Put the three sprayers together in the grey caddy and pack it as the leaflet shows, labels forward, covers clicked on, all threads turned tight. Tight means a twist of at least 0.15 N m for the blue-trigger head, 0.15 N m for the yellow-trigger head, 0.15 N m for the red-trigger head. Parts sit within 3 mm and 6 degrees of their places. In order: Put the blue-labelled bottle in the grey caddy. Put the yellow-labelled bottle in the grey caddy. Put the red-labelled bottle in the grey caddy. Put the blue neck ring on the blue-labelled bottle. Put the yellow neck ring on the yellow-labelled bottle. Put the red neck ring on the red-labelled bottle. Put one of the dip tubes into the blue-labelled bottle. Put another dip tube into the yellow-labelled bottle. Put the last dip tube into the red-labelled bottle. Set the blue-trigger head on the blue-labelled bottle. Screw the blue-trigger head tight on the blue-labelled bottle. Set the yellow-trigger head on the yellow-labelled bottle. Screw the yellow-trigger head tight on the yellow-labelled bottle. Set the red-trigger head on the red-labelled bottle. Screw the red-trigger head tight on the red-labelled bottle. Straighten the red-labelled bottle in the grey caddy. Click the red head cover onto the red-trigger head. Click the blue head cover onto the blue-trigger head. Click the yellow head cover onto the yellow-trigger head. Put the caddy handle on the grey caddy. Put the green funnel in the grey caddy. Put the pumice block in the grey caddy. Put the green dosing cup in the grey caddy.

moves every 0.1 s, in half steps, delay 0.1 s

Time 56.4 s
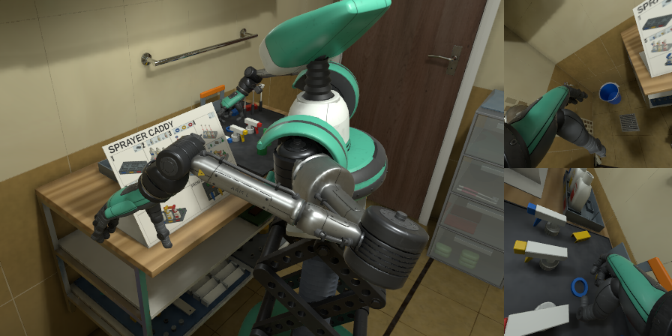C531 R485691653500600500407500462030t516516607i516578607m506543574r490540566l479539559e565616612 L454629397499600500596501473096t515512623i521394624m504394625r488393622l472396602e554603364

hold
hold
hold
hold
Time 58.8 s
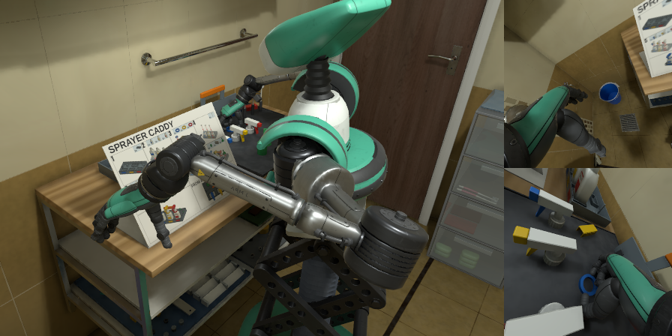C531 R485699652500600500407500462023t517520607i517573608m506543574r490540566l479539559e563619612 L454629397499600500596501473096t515512623i521394624m504394625r488393622l472396602e554603364

Rt500501499i500498499m500500499r500500498l500501499
Rt500503499i501497499m500500497r500500497l501500497
Rt500504499i501496499
Rt500504499i501495499m500500497r500500497l501500497
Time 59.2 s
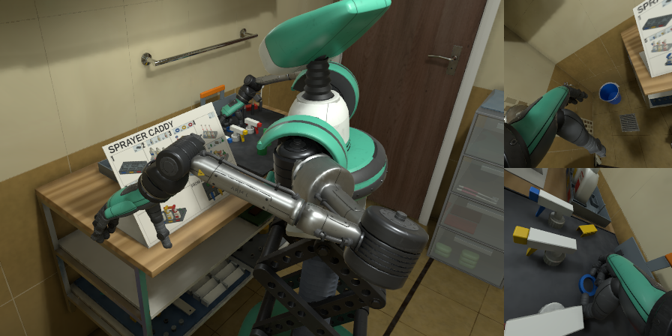C531 R485699652500600500407500462023t517520606i517572607m506543572r490540564l479539558e563619612 L454629397499600500596501473096t515512623i521394624m504394625r488393622l472396602e554603364

Rt500504499m500500497r500500497
Rm500500497l500500498
Rm500500497r500500497l500501498
hold
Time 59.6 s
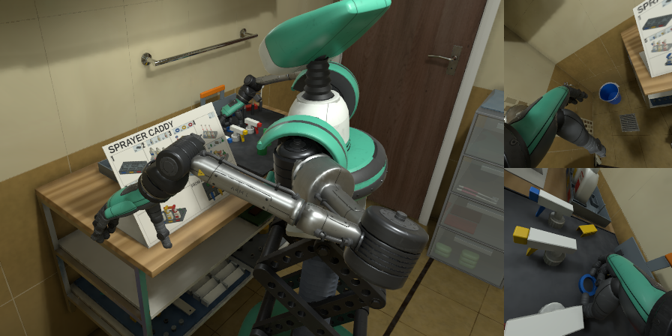C531 R485699652500600500407500463022t516521607i517572608m506544568r490540561l479539555e563619612 L454629397499600500596501473096t515512623i521394624m504394625r488393622l472396602e554603364

Rm500500497r500501498l500501498
hold
R500498500
R500494500m500501499r499501499l500501499
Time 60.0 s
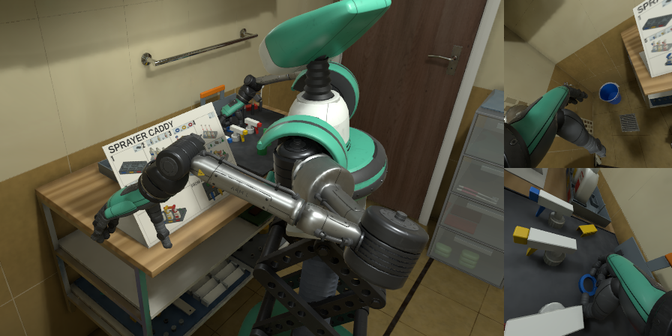C531 R485699652500600500407500463022t517521607i517572608m506544565r490541559l479540553e563619612 L454629397499600500596501473096t515512623i521394624m504394625r488393622l472396602e554603364

R498486499
R494470491500498500500
R486456477500496500500
R470450453500492500500
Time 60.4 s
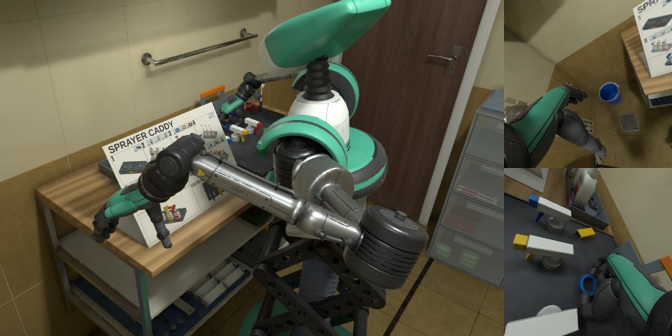C531 R484695651500600500408500462023t516521607i517572608m506544564r490541558l478541552e564618612 L454629398499600500596501473096t515512623i521394624m504394625r488393622l472396602e554603364

R458448431498488499500
R450446422498486499500
R450446422500486500500
R450446422499486502500e493486503
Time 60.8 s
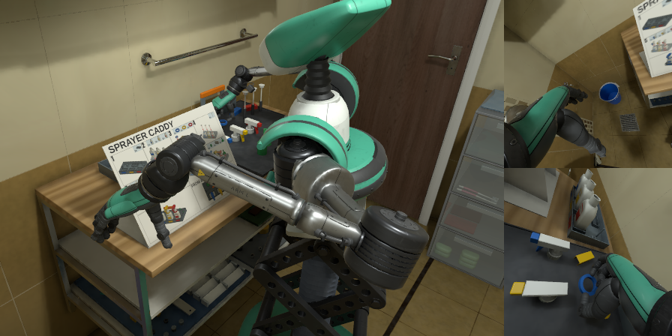C531 R475684637500600500411500454023t516521607i517572608m506544564r490541558l478541552e567615612 L454629397499600500596501473096t515512623i521394624m504394625r488393622l472396602e554603364

R450448422497486501500
R447448419498486499500
R447454419498486499500
R444454420500486500500
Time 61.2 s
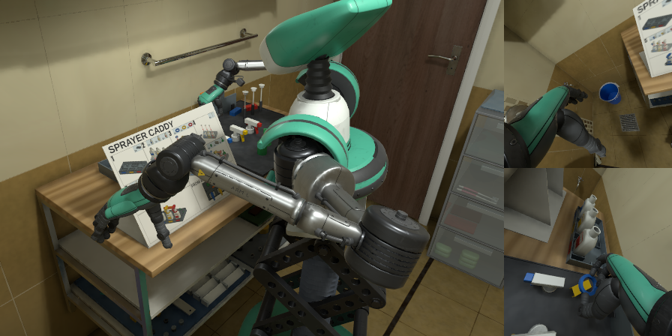C531 R465673620500600500416500445023t516521607i517572608m506544564r490541558l478541552e563613613 L454629397499600500596501473096t515512623i521394624m504394625r488393622l472396602e554602364

R443456422500486500500
R439460420499488502500
R438464421499488502500e444490495
R434470421500488500500e437488491
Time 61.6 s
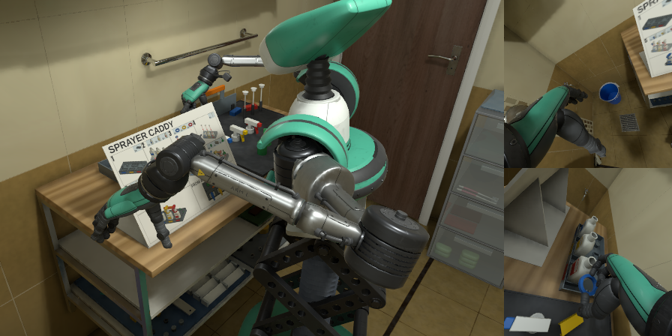C531 R453664603500600500422500438023t516521607i517572608m506544564r490541558l478541552e554613612 L454629398499600500596501473096t515512623i521394624m504394625r488393622l472396602e554602364

R431474421500488500500e430490487
R431482419500488500500e426494482
R431486419499488502500e422494477
R431492419499488502500
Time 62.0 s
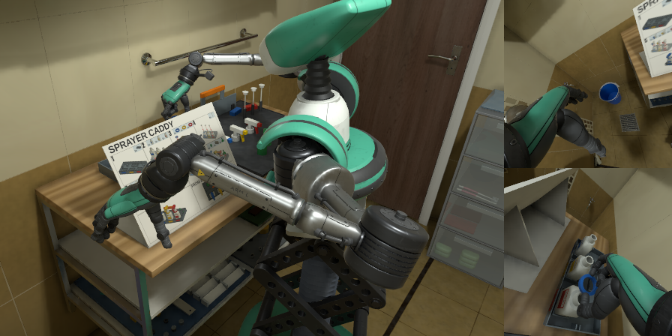C531 R438659586501600500428500431023t516521607i517572608m506544564r490541558l478541552e539610610 L454629397499600500596501473096t515512623i521394624m504394625r488393622l472396602e554602364

R432496420500488500500
R432502420502488501500
R432506417501490503500
R432510417499490502500e425502446
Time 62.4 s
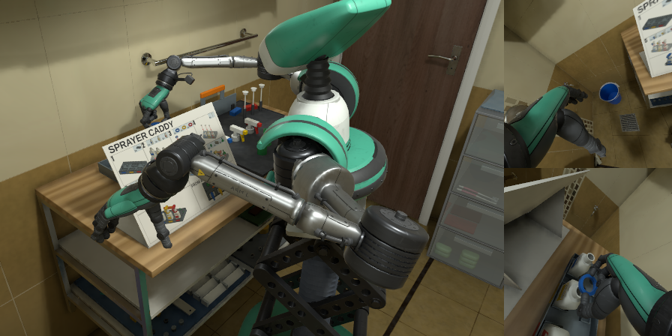C531 R424659569501600500434500425023t516521607i517572608m506544564r490541558l478541552e522610602 L454629397499600500596501473096t515512623i521394624m504394625r488393622l472396602e554602364

R434510421499490502500e427500440
R448514437502492501500
R465518454502494501500
R482516479
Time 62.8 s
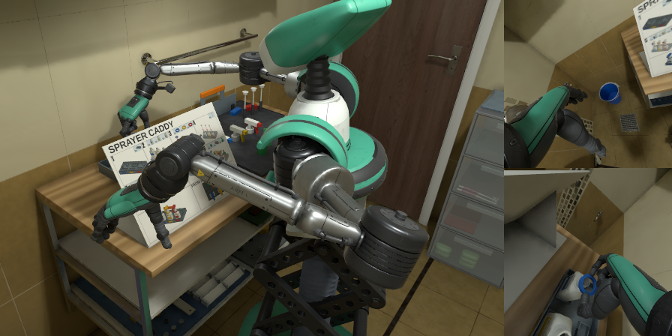C531 R412662553501600500439501420023t516521607i517572608m506544564r490541558l478541552e507611590 L454630397499600500596501473096t515512623i521394624m504394625r488393622l472396602e554602364

R494514494
hold
R502502501
hold
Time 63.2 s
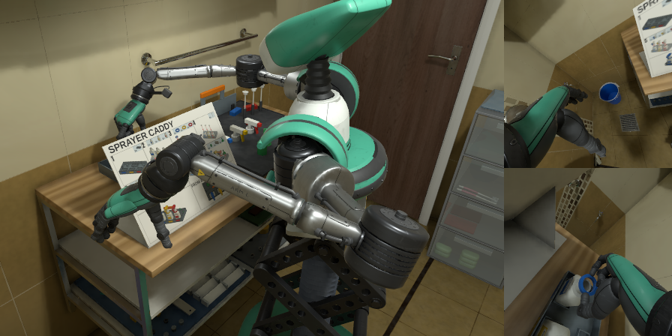C531 R410664552500600500440500420023t516521607i517572608m506544564r490541558l478541552e505613588 L454629398499600500596501473096t515512623i521394624m504394625r488393622l472396602e554602364

hold
hold
R500508500
R500516500
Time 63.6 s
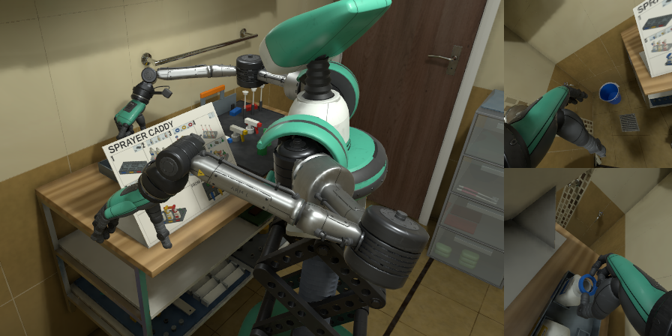C531 R410664552500600500440500420023t516521607i517572608m506544564r490541558l478541552e505613588 L454629397499600500596501473096t515512623i521394624m504394625r488393622l472396602e554602364

R500524500
R499526502
R500524500
R500518500
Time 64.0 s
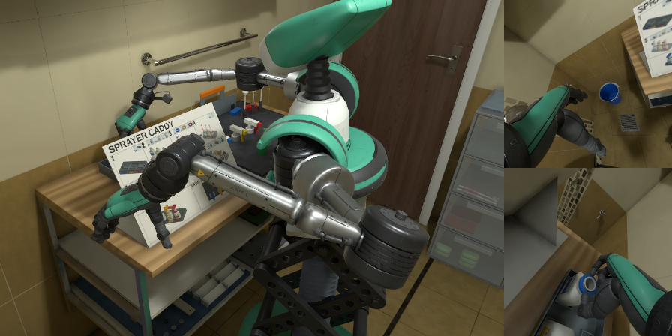C531 R410669552500600500440500420023t516521607i517572608m506544564r490541558l478541552e505615587 L454629397499600500596501473096t515512623i521394624m504394625r488393622l472396602e554602364

R501512498
R500504500
hold
hold
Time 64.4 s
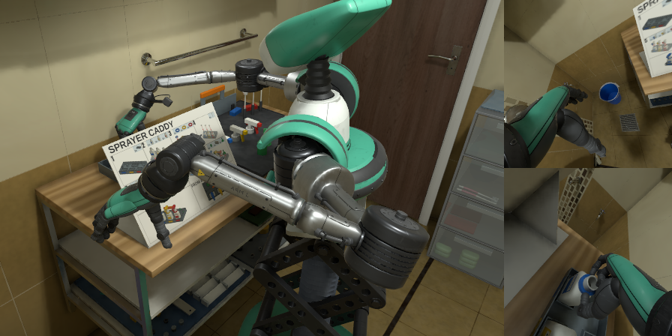C531 R410671552500600500440500420023t516521607i517572608m506545564r490541558l478541552e504616587 L454629397499600500596501473096t515512623i521394624m504394625r488393622l472396602e554602364

R500498500t501502499i500498499
Rt499500500i500499500
Rt500499500i500501500
R500494500t499498500i500501500
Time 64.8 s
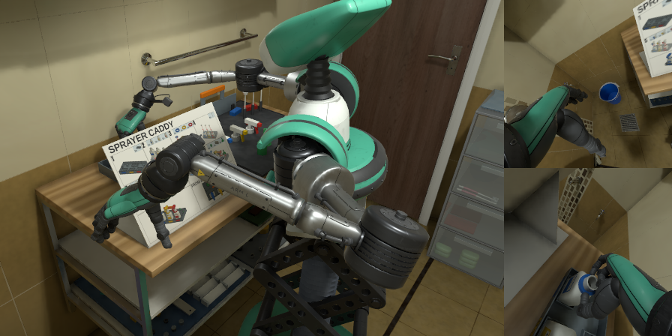C531 R410671552500600500440500420023t517520607i517573608m506545564r490541558l478541552e504616587 L454629397499600500596501473096t515512623i521394624m504394625r488393622l472396602e554602364

R502472501t499497500i500502500
R504452505500506500500t499497500i500503500
R517454525500526500500t500496501i500505500m500499504r500500502l500499502e533466537
R532470546500546500500i499504500m500500506r500499504l500500503e558462558
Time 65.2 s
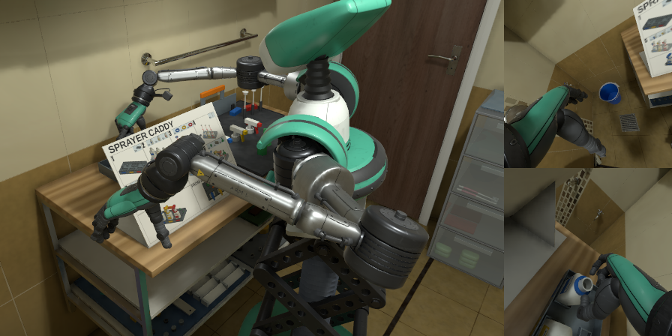C531 R411665553500600500437500422028t516517607i517575608m506545565r490541558l478541552e505614588 L454630397499600500596501473096t515512623i521394624m504394625r488393622l472396602e554602364

R541486559500558500500t500499500m500499507l500499504
R541492559500560500500m500500505l500499502
R542498557500560500500m500500504r500500502l500500502
R540498556500560500500m500500502r500500502l501500502
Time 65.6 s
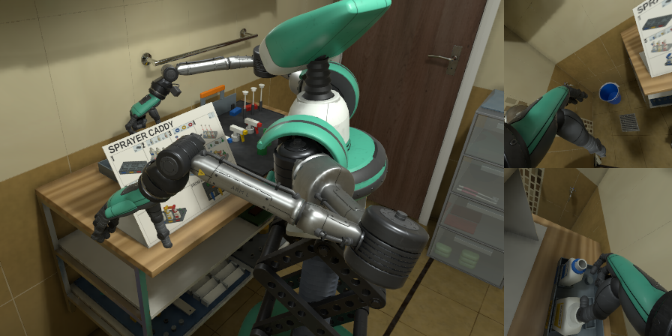C531 R419662565500600500411500454031t516515607i516579608m506544572r490540562l478540556e518607600 L454629398499600500596501473096t515512623i521394624m504394625r488393622l472396602e554602364

R540498556501560498500
R541498559501560498500r500500502l500500502e548480521
R542500562501560498500r500500502l500500501
R542500562500560500500r500500502
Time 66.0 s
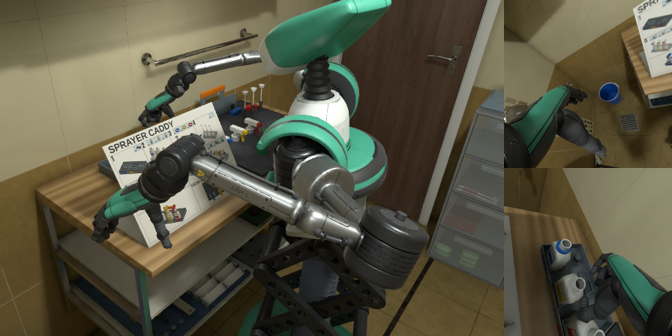C531 R427662577500600500400500495031t516515607i516579608m506544574r490540564l478540558e531603606 L454629397499600500596501473096t515512623i521394624m504394625r488393622l472396602e554602364

R545504564500560500500l501499501
R547506565501560498500
R549508569501560498500
R550510571501560498500
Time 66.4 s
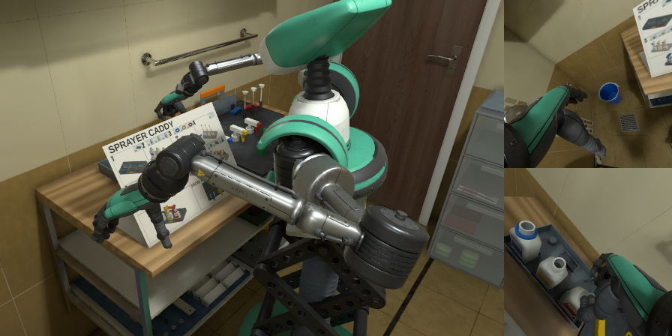C531 R437663590500600500407500537031t516515607i516579608m506544574r490540566l479539559e540603610 L454629397499600500596501473096t515512623i521394624m504394625r488393622l472396602e554602364

R554514576501562498500e531502507
R556518580501560498500
R558524584501558498500
R559530587501556498500
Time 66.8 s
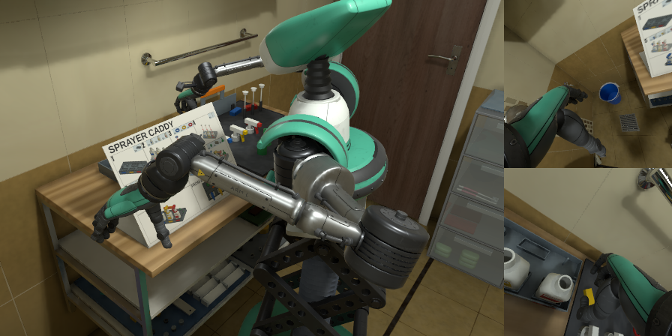C531 R448666607499600500432500573031t516515607i516579608m506544574r490540566l479539559e547605611 L454629397499600500596501473096t515512623i521394624m504394625r488393622l472396602e554602364

R557532590501554498500
R551534591501552498500
R546538592501550498500
R538538594501546498500e493502500
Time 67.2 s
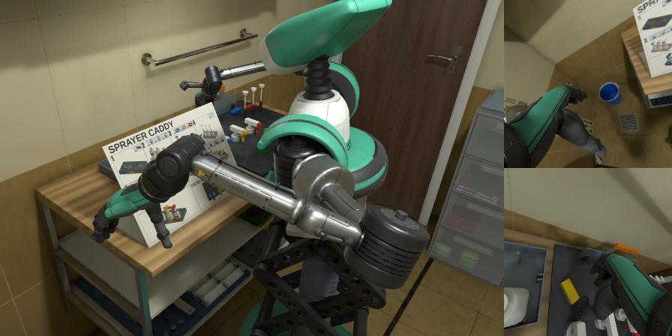C531 R459673626499600500465500594031t516515607i516579608m506544574r490540566l479539559e553608612 L454629397499600500596501473096t515512623i521394624m504394625r488393622l472396602e554602364

R531540597501542498500
R523538599501540498500
R518542599501538498500
R516542595503534499500
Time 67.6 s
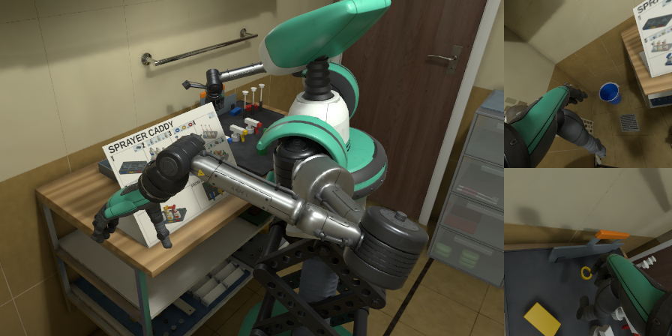C531 R465682646500600499495501600031t516515607i516579608m506544574r490540566l479539559e550609612 L454629397499600500596501473096t515512623i521394624m504394625r488393622l472396602e554603364

R512538578503528499500
R508530555502520501500
R504522528502510501500
R501514510
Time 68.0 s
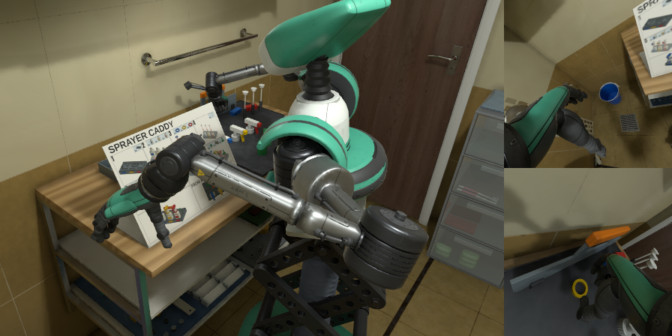C531 R467689661500600499513501599031t516515607i516579608m506544574r490540566l479539559e542612611 L454629398499600500596501473096t515512623i521394624m504394625r488393622l472396602e554603364

R500508500
hold
hold
hold
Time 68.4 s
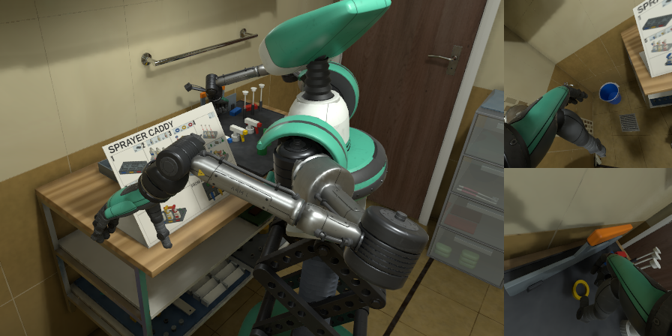C531 R467691662500600500513500599031t516515607i516579608m506544574r490540566l479539559e541613610 L454629397499600500596501473096t515512623i521394624m504394625r488393622l472396602e554603364

R500510496
R500520493e492500497
R500528493
R500530496
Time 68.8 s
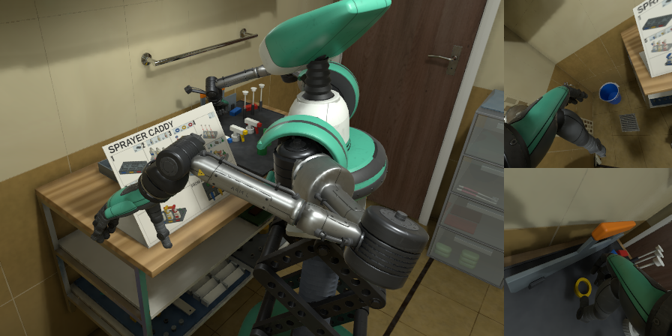C531 R467694661500600500513500599031t516515607i516579608m506544574r490540566l479539559e540614610 L454629397499600500596501473096t515512623i521394624m504394625r488393622l472396602e554602364

R503530499
R500522500
R500512500
hold
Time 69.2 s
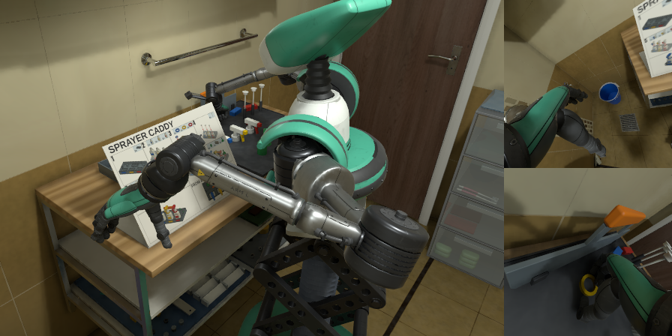C531 R467699660500600500513500599031t515515607i516579608m506544574r490540566l479539559e538615609 L454629398499600500596501473096t515512623i521394624m504394625r488393622l472396602e554602364

hold
hold
Rt501505499i501495500
hold
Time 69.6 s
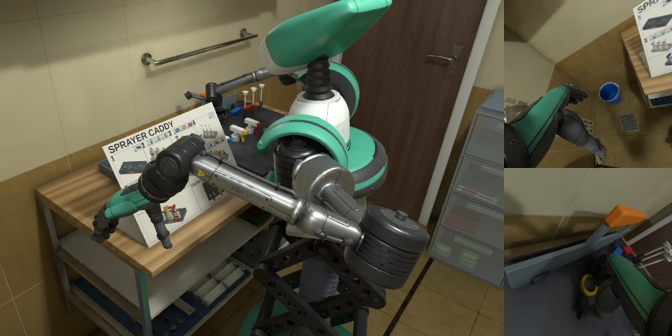C531 R467699660500600500513500599031t516516607i516579608m506544574r490540566l479539559e538615609 L454629397499600500596501473096t515512623i521394624m504394625r488393622l472396602e554602364

hold
Rt500504500i500495500
Ri500495500
Rt500498500i499500500
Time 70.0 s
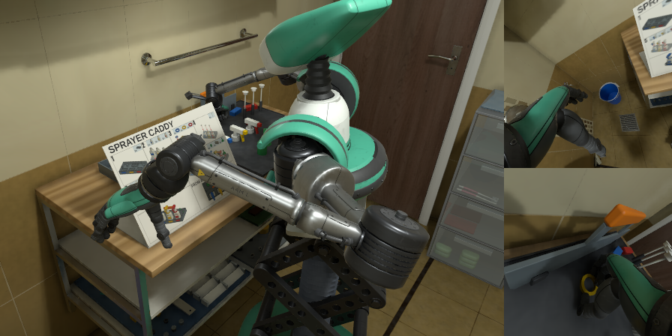C531 R467699661500600500513500599023t516521606i517574608m506544574r490540566l479539559e538616609 L454629397499600500596501473096t515512623i521394624m504394625r488393622l472396602e554602364

Rt500500499i500498499m500500499r500500499l500500499
Rt500502499i500497499m500500497r500500497l500500497
hold
Ri500496500m500500497r500500497
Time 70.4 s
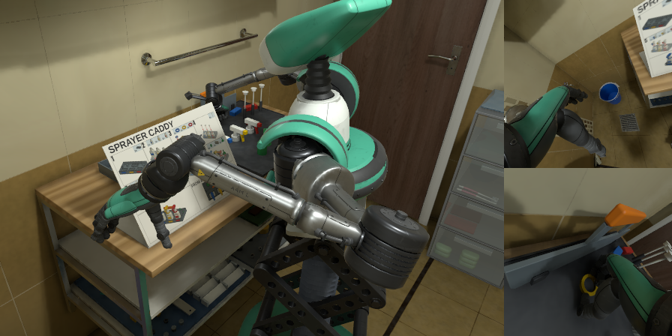C531 R467699660500600500513500599023t516521606i517573607m506544572r490540564l478539557e538616609 L454629397499600500596501473096t515512623i521394624m504394625r488393622l472396602e554602364

Rt501503500m500500497r500500497l501501498
Ri501495499m500500497l501501498
Rt501504500m500500497r500500497l501501498
Rt500504499m500500497l500500498
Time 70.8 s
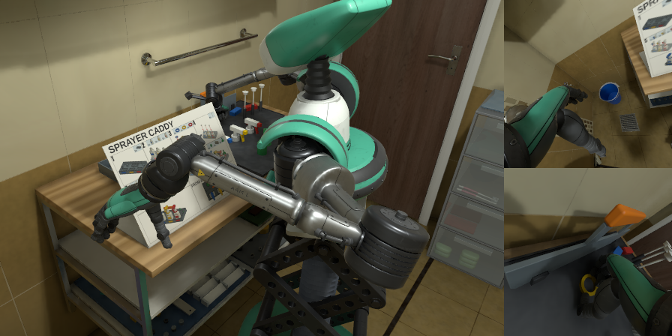C531 R467699660500600500513500599023t517521606i517572607m506544568r490540561l479540555e538616609 L454629397499600500596501473096t515512623i521394624m504394625r488393622l472396602e554602364

Rm500500497r500501498l500500498
hold
R500498500
R500492500m500501499r500501499l500501499
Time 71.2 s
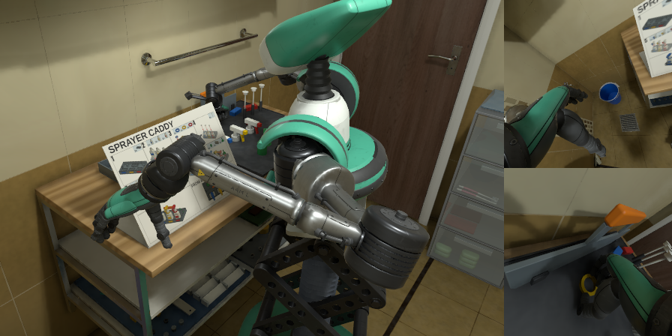C531 R467699660500600500513500599022t516521606i517572607m506544565r490541559l479540553e538616609 L454629397499600500596501473096t515512623i521394624m504394625r488393622l472396602e554602364

R495478492
R485464479
R467456458
R449458435500498500500
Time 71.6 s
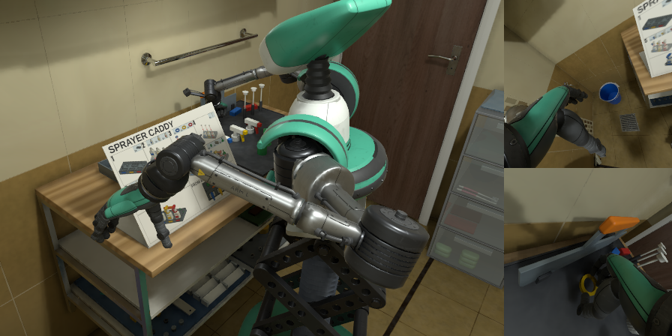C531 R465694657500600500513500599023t516521606i517572607m506545564r490542558l478541552e539614610 L454629398499600500596501473096t515512623i521394624m504394625r488393622l472396602e554602364

R438460419500496500500e467480489
R436460413498496499500e457480485
R438458414499494497500e457482482
R441456413500494500500e460480482
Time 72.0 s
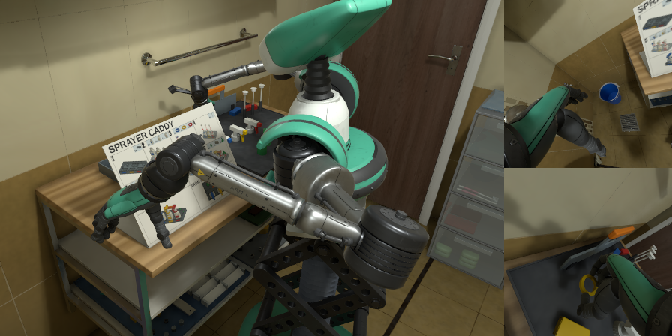C531 R453685641500600500511500599023t516521606i517572607m506545564r490542558l478541552e533610608 L454629397499600500596501473096t515512623i521394624m504394625r488393622l472396602e554602364

R444452413500494500500
R445446414500494500500
R448444413498492499500
R452442415498492499500
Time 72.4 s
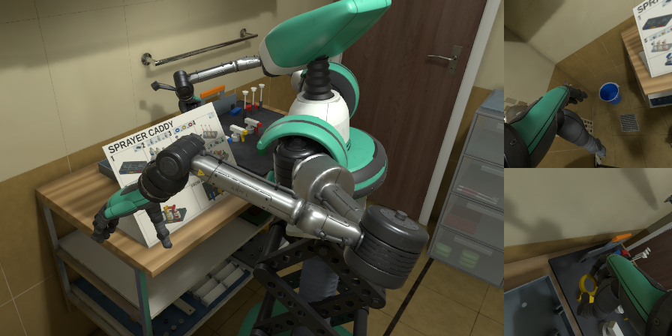C531 R442675622500600501506499600023t516521606i517572607m506545564r490542558l478541552e525607604 L454629398499600500596501473096t515512623i521394624m504394625r488393622l472396602e554602364

R455442413500490500500
R457446410500490500500e463472469
R462458403500490500500
R465468398500488500500
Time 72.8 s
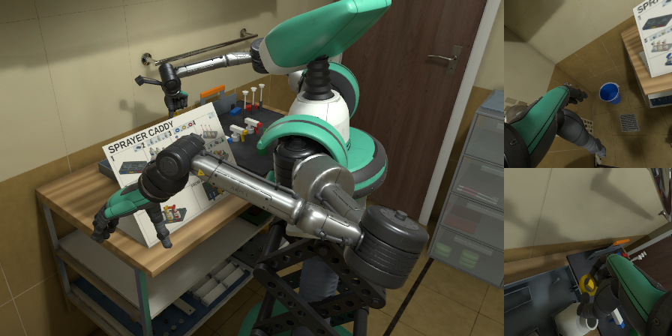C531 R432663603500600501499499600023t516521606i517572607m506545564r490542558l478541552e517602598 L454629398499600500596501473096t515512623i521394624m504394625r488393622l472396602e554602364

R473484393498488499500
R477496389498486499500e464492463
R483508402500488500500e466496464
R488512424499492502500e471500470
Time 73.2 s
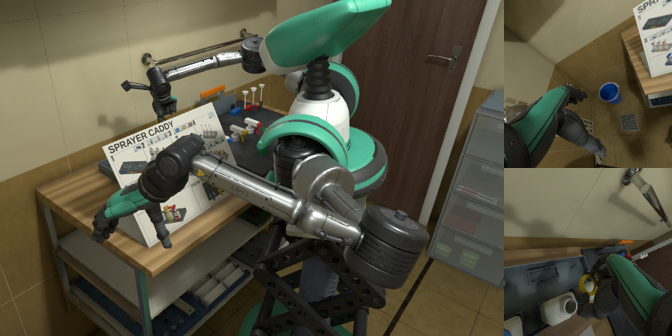C531 R427661581500600500490500599023t516521606i517572607m506545564r490542558l478541552e508600590 L454629397499600500596501473096t515512623i521394624m504394625r488393622l472396602e554602364

R494518454498494499500
R496514481
R499512497
R502506501499500502500
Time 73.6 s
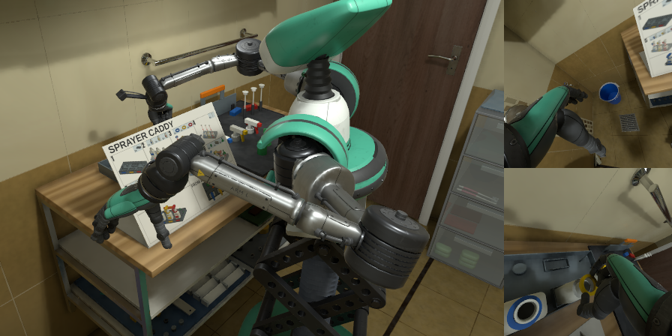C531 R426664572501600500487500599023t516521606i517572607m506545564r490542558l478541552e504601586 L454630397499600500596501473096t515512623i521394624m504394625r488393622l472396602e554602364

hold
hold
hold
R502504501
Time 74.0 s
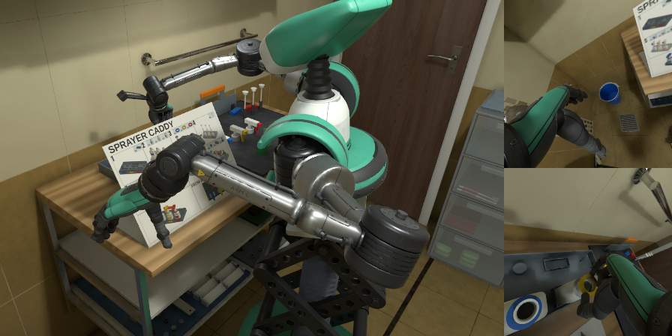C531 R426664572500600500486500599023t516521606i517572607m506545564r490542558l478541552e504601586 L454629397499600500596501473096t515512623i521394624m504394625r488393622l472396602e554602364

R503510502
R503518502
R502522501
R500522500
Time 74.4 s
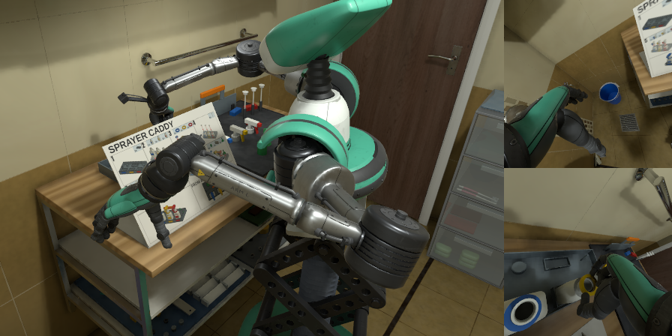C531 R426667573500600500487500599023t516521606i517572607m506545564r490542558l478541552e505602587 L454629397499600500596501473096t515512623i521394624m504394625r488393622l472396602e554602364

R500522500
R500518500
R500514500
hold
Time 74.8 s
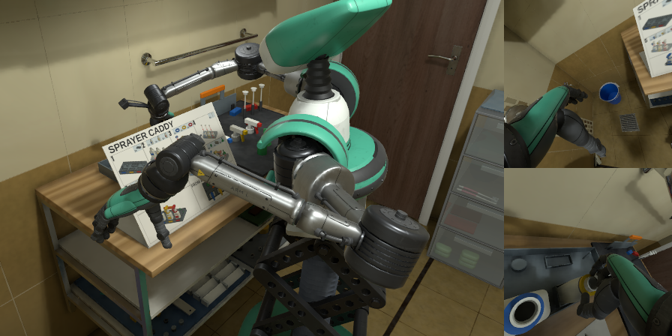C531 R426671573500600500487500599023t516521606i517572607m506545564r490542558l478541552e504604586 L454629397499600500596501473096t515512623i521394624m504394625r488393622l472396602e554602364

hold
hold
hold
Rt501503499i500497499
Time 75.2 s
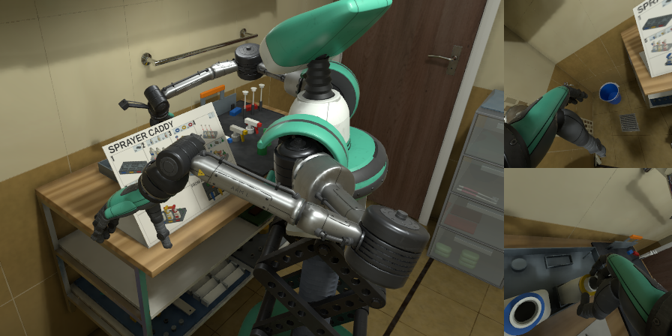C531 R426672573500600500487500599023t516521606i517572607m506545564r490542558l478541552e504605586 L454629397499600500596501473096t515512623i521394624m504394625r488393622l472396602e554602364

R500500500t500501500i500499500
Rt500499500i500501500
R500494500t499498500i500501500
R502474501t499498500i500502500
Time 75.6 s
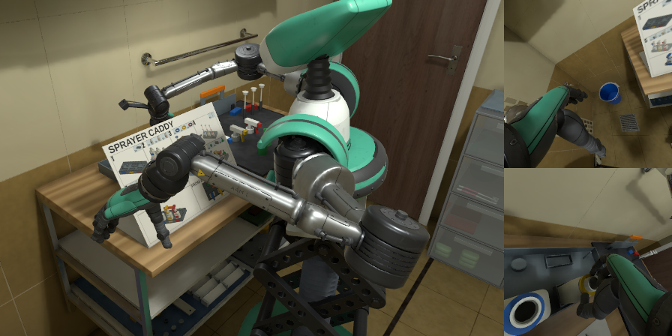C531 R426672573500600500487500599024t517520607i517574608m506545564r490542558l478541552e504605586 L454629397499600500596501473096t515512623i521394624m504394625r488393622l472396602e554602364

R506456506500502500500t498497500i500502500
R528456531500506500500t500496501i500504500
R551470558500510500500m500499504r500499502l500498502e547482546
R567486577500514500500i499502500m500499507r500499504l501498503e560486554
